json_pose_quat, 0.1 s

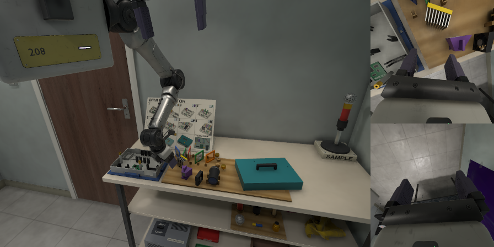R 437 51 651, 5 14 -99, 91 40 11, 94. L 142 308 92, 6 43 -90, 99 -14 0, 63. Base. Camera 702 -264 640, -56 72 -41, 80 60 -4
{"right": {"position": [0.437, 0.051, 0.651], "rotation": [0.015, -0.544, -0.835, -0.073], "gripper": 0.094}, "left": {"position": [0.142, 0.308, 0.092], "rotation": [0.148, -0.736, -0.639, -0.170], "gripper": 0.063}, "base": [0.000, 0.000, 0.000]}

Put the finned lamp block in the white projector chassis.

{"left": {"position": [0.144, 0.321, 0.093], "rotation": [0.147, -0.739, -0.635, -0.170], "gripper": 0.070}}
